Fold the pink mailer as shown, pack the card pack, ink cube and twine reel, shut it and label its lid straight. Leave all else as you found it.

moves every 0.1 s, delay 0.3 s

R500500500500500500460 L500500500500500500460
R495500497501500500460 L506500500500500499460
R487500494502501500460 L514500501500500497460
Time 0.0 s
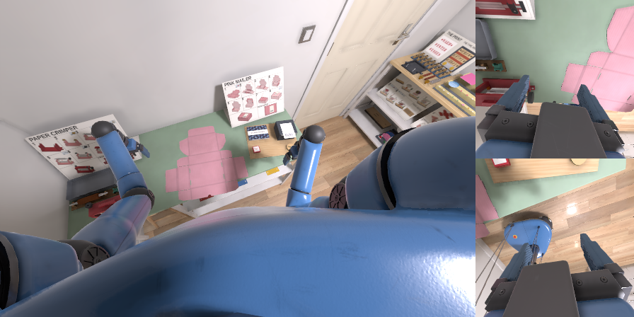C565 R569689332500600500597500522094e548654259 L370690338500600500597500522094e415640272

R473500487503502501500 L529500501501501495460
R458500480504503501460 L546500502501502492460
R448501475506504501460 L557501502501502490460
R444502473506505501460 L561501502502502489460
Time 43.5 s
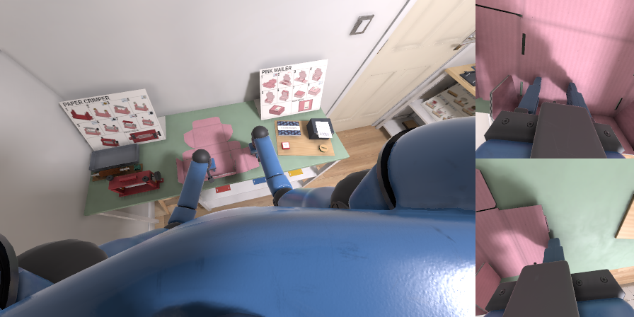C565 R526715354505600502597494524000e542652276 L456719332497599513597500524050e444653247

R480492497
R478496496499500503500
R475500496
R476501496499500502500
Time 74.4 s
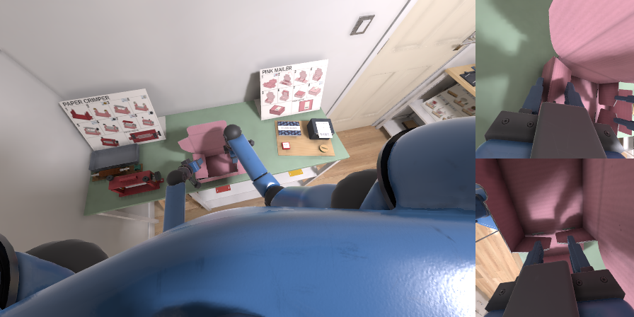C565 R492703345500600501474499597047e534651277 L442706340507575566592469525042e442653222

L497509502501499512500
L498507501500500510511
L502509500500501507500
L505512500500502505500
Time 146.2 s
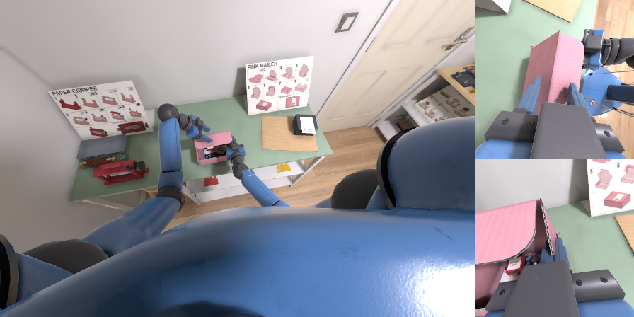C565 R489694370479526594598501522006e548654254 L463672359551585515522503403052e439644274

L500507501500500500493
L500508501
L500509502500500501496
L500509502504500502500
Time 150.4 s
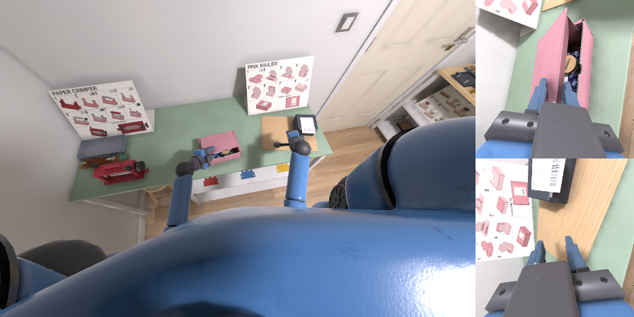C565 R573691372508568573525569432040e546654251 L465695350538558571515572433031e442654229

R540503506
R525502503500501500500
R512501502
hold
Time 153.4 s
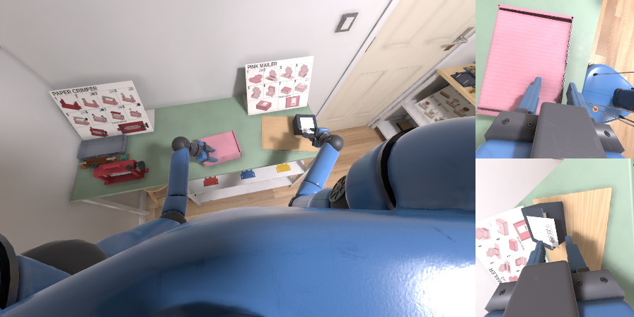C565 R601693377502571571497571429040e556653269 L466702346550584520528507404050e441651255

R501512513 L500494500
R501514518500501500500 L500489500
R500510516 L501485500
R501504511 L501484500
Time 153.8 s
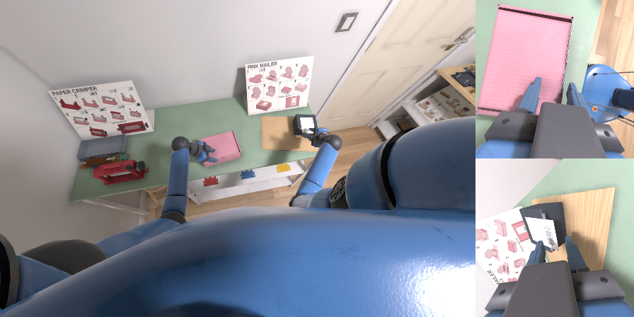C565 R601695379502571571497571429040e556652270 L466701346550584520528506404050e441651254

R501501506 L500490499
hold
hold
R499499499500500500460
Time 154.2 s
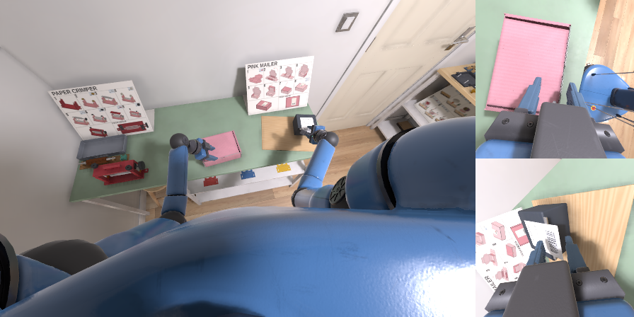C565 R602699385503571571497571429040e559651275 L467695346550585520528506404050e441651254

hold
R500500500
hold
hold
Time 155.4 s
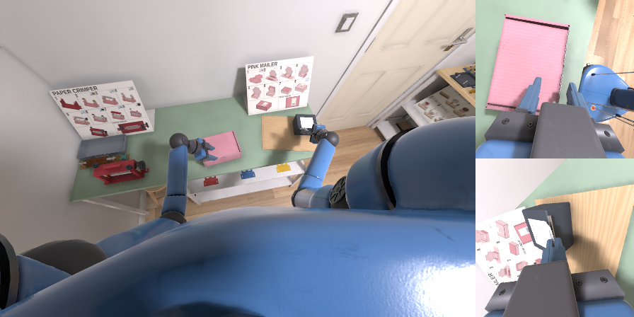C565 R602697386503569572497572431003e559651276 L467695346550584520528506404050e442651255

L501500502
L501501503
L501501503
hold
hold
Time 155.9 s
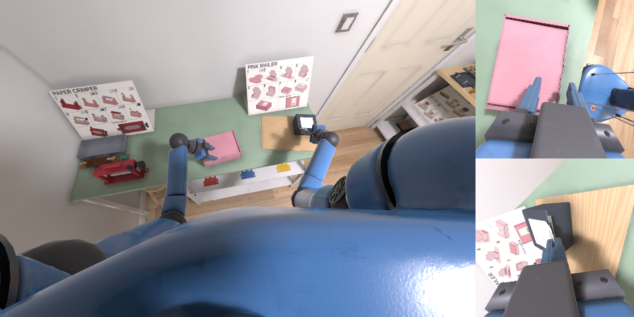C565 R602697386503569572498572431003e559651276 L467695346550584520528506404050e442651255

R500506502 L500495504498500503490
R500503503 L499489509497499506500
R500498504 L495487520495498509500
R500493505 L492488531493498513500
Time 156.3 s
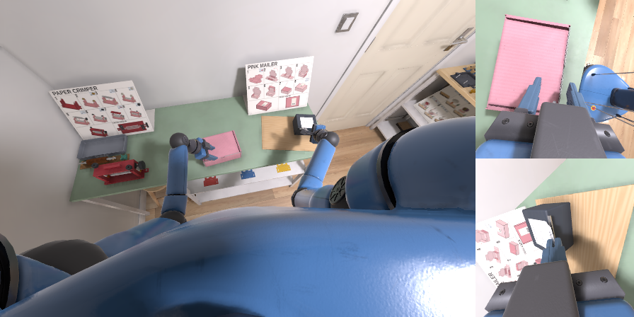C565 R602697386503569572498572431003e559651276 L467695346550584520528506404050e441651256

R500487506 L490490537492498515500
R500477510 L489493536493498515500
R500472510 L491496526495498512500
R500470510 L494497516497499508500
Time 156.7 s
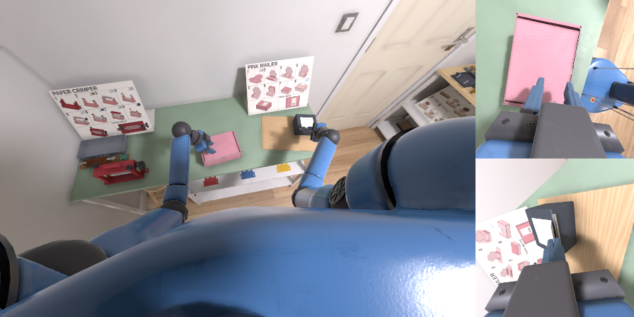C565 R602694387503570571497571430000e559651276 L464690354538592514529503404040e442647266

R497467509 L497498507
R491464507
R476467501
R460473496
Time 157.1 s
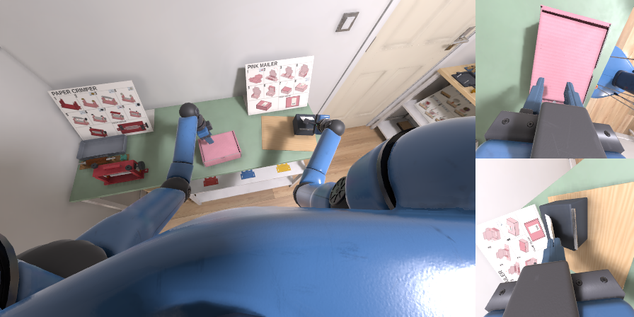C565 R602683391503571570497571429000e561649280 L461688366521598507531500405040e445639282

R449485490500499500500
R444495486500497500500
R443500484501496500500
R443500484501495500500
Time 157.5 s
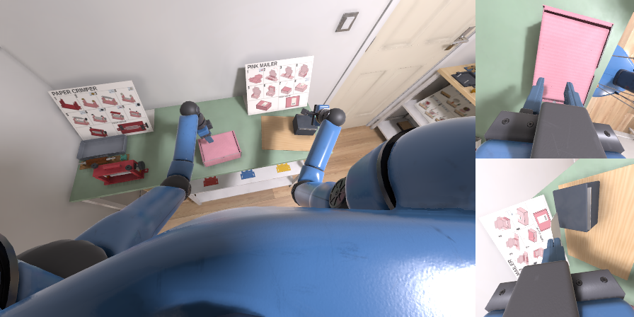C565 R592669392503571570497570429000e558650280 L460688366520598507531500405040e445638282

R443501483501494501500
R444501484500494501500
R444501484500494500500 L500500500
R443500484501494500500
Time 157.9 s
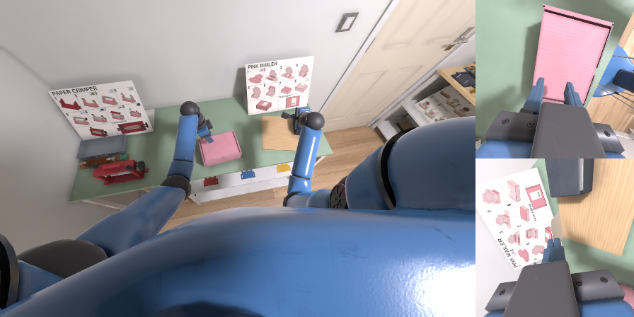C565 R567668386500570571501571430000e551653270 L461688366520598507531500405040e445638283

R442501484501494501500
R443501484500494501500
R444500484500494501500
R443501484501494500500
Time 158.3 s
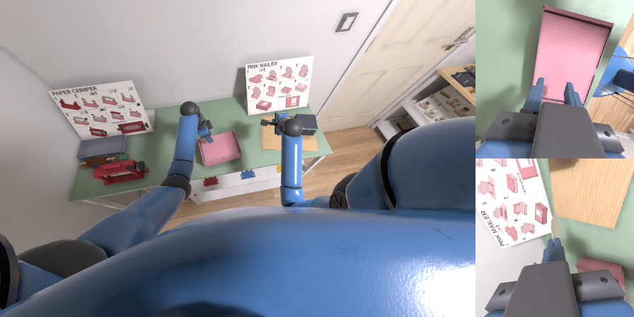C565 R542668378494570571507572430000e547654261 L460688366520598507531500405040e445638283

R443501484501494500500
R443501484500494501500
R443500484500494501500
R444502484500494501500
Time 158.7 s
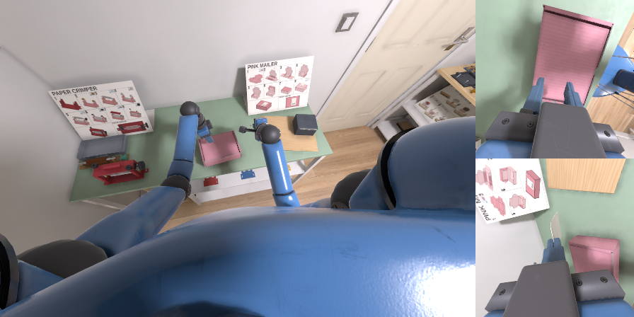C565 R513669370487569571513572432000e546654257 L460688366520598507531501405040e445638283

R448510485500494500500
R454517487501495500500
R471519492501496501500
R488518496500497501500
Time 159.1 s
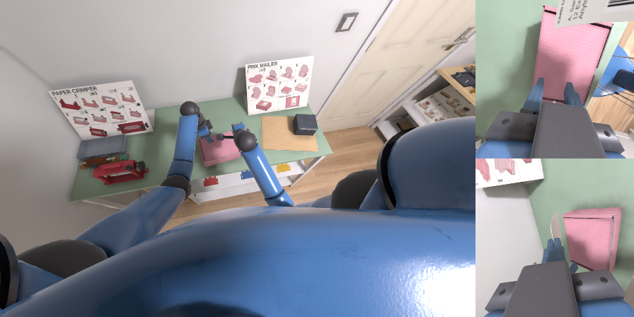C565 R492669364481569570518573433000e545654260 L461688366520598507531501405040e445638283

R498511499
hold
hold
hold
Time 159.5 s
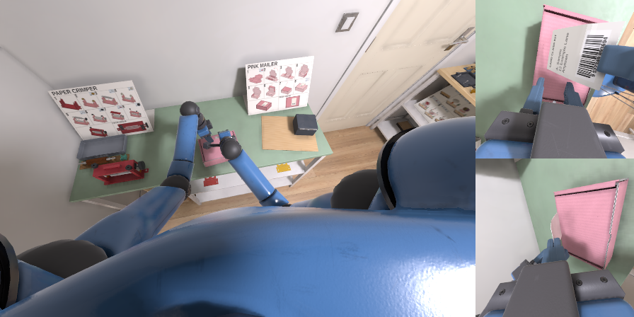C565 R478677360477568570521573435000e543654260 L461688366520598507531500405040e445638283

hold
hold
L500500499
L499499498
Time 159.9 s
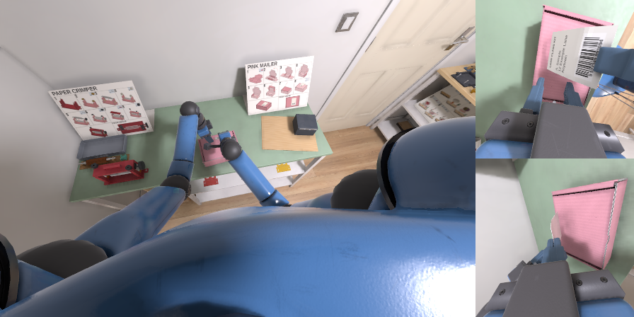C565 R478678360477568569521573435000e543654260 L460688366520598507531501405040e445638283

hold
hold
L500500500
hold
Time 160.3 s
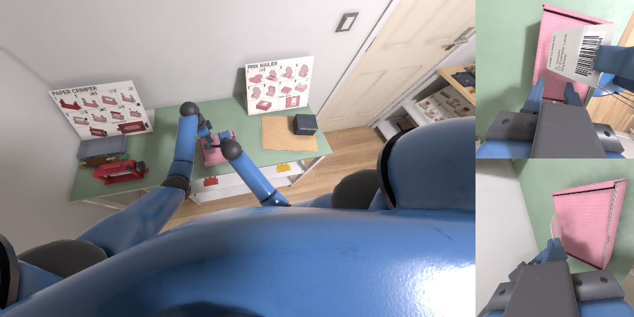C565 R478678360477568569521573435000e543654260 L460688366520598507531501405040e445638282

R500503500
R500510499499502500500
R501515499
R500513499
R500511498
R501511497
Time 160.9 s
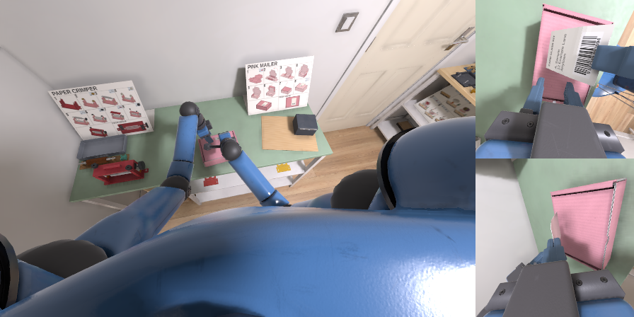C565 R478680360478569569521573434000e543654260 L460688366520598507531500405040e445638282

R502513495 L503500501
R502514493 L507500502
R502514492 L515500505499500500500
R503515492 L524501508498501500500
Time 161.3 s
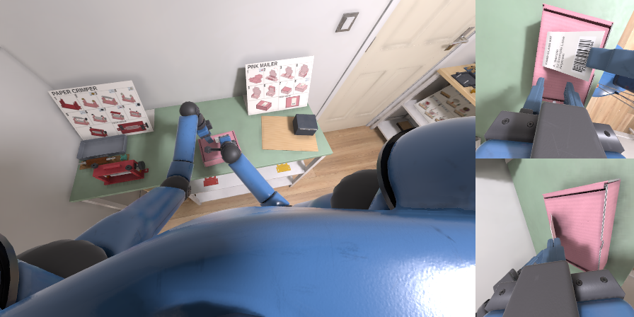C565 R479685360478569569520573434000e544654259 L460688366520598507531500405040e445638282

R503516492 L530504510498501499500
R503515492 L531509511498501499500
R502513493 L526514509
R501510495 L517517505499501500500
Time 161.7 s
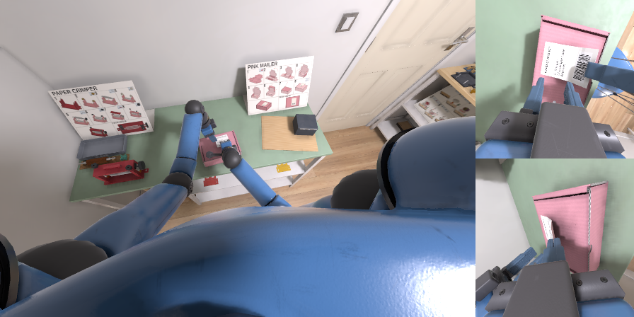C565 R480692357478569569520573434000e546654257 L467688368520598506531499405040e448636286

R500506497 L508517501
R500503498 L502515500500500499500
R500503498499500499500 L500513499501500500500
L500511500503500501500
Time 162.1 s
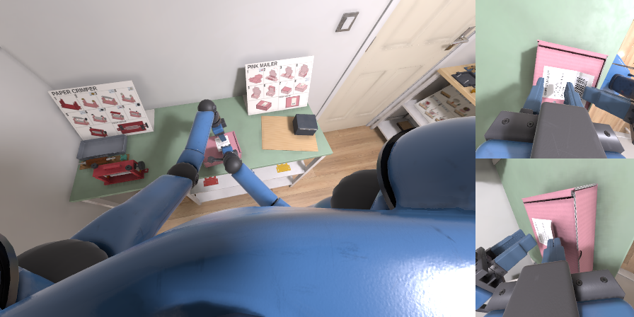C565 R480698354478569569520573434000e548654255 L478694372521598502529496405040e452630291

L500509500504500501500
L500507500
R500503499499500500512 L500505500501500500500
hold
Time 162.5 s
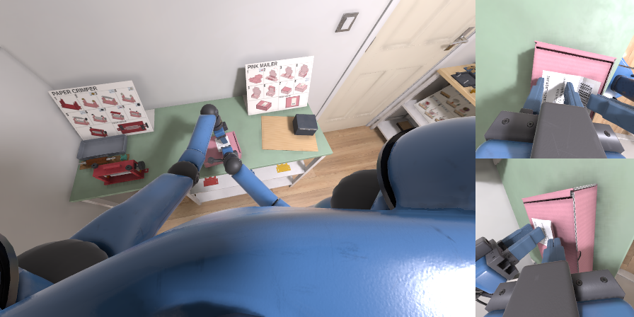C565 R480698354478568570520573435000e548654255 L478700372520598504529498404040e453630292

hold
hold
hold
hold
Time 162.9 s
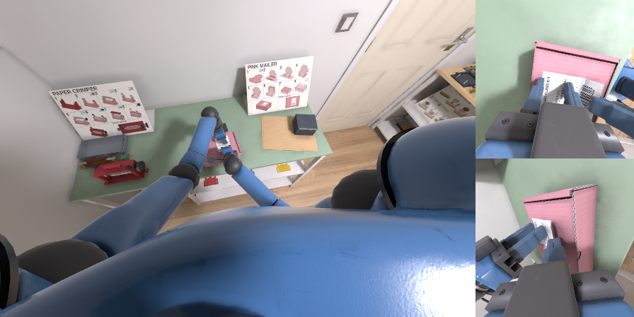C565 R480698354478567571520574436000e548654255 L478702373520598507529501404040e453632291

hold
hold
hold
hold
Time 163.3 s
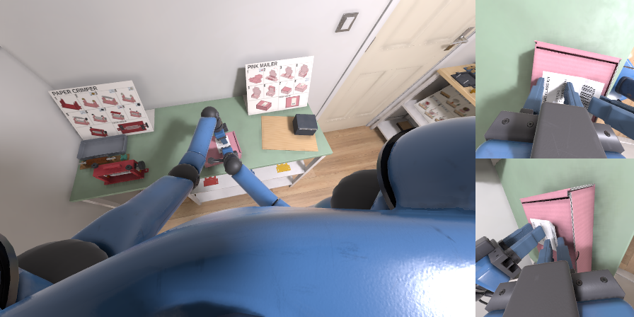C565 R480699354478568570520573435012e548654255 L478701372520598507529501404040e453632291

R500500502
hold
hold
hold
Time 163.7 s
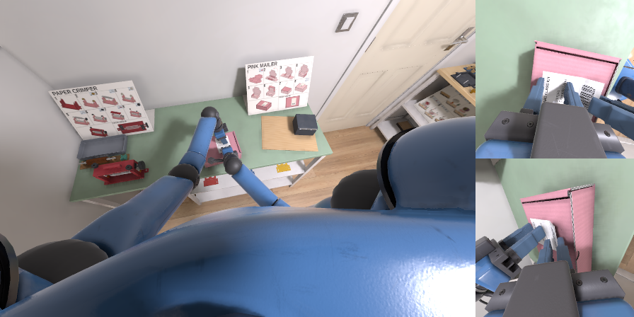C565 R480699354478569569520573434012e548654255 L478701372520598507529501404040e453632291

R500499499
R501497496
R502497493
R503498492
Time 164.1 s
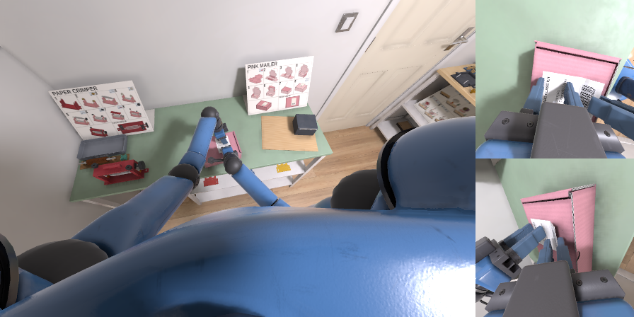C565 R480698354478569569520573434012e548654255 L478701372520598507529501404040e453632291

R505497488
R506494485 L500503500
R511490483 L500500499
R517486482500500500540 L500497499
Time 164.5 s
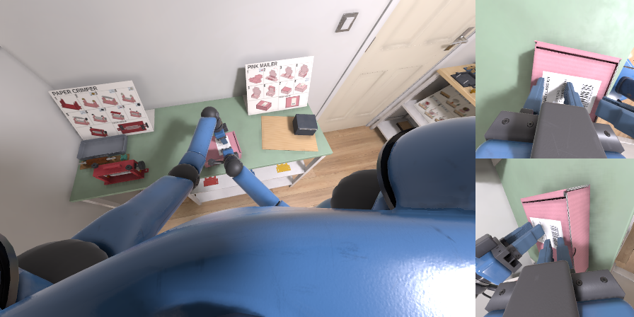C565 R482697349478569569520573434012e551654252 L478701372520598507529501404040e453632291

R529482485500500500540 L501490496497500499500
R540480489500500500540 L503485492496500499500
R545481495500500500540 L505488485497500499500
R544484500500500499540 L506496479
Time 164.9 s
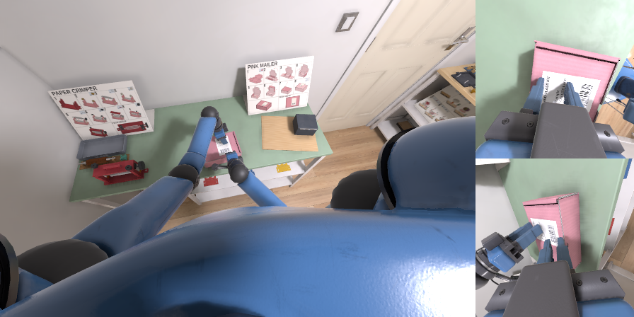C565 R488692342478569569520573434012e557653246 L479701371520598506529500404040e453632290

R534488503500501499540 L505504482
R521493503500501500531 L503509489
R510497503 L501511495502500501500
L500511499504500501500
